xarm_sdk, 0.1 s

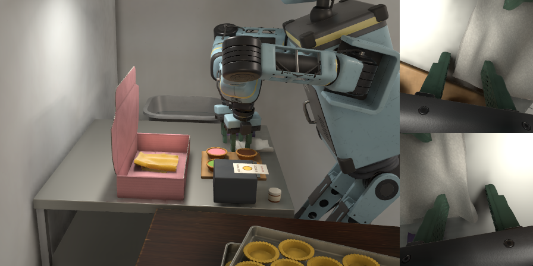R 347 -25 15, -9 17 -98, 97 24 -5, 47. L 327 54 15, 0 -20 -98, -97 -24 5, 39. Base. Camera 458 1451 580, 0 -94 -35, -100 -1 3
right.set_servo_cartesian([347.2, -25.4, 14.9, -177.4, -10.7, 103.7])
right.set_gripper_position(361)
left.set_servo_cartesian([326.9, 53.8, 14.9, 177.1, -11.0, -75.5])
left.set_gripper_position(305)
base.move(0.0, 0.0, 0.0)

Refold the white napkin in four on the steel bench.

right.set_servo_cartesian([347.4, -25.5, 9.9, -177.4, -10.7, 103.7])
right.set_gripper_position(330)
left.set_servo_cartesian([327.0, 54.0, 11.1, 176.6, -11.0, -75.4])
left.set_gripper_position(282)
